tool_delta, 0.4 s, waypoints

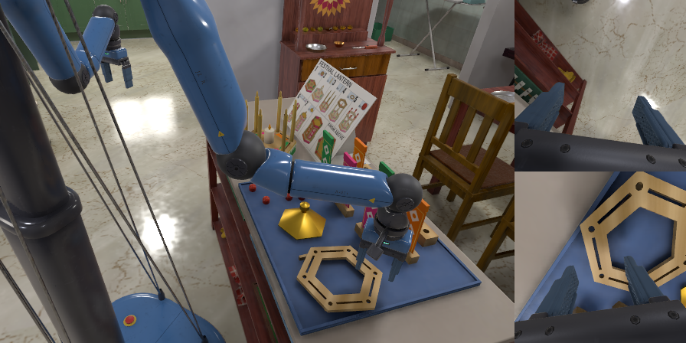R 291 640 535, 0 100 1, -90 0 43, 64. L -500 490 1259, 0 100 0, -87 0 49, 94. Base. Camera 1535, 2 57 82, 100 -3 0

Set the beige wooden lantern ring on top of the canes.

R501498565500500499500 L500501500 B500500500
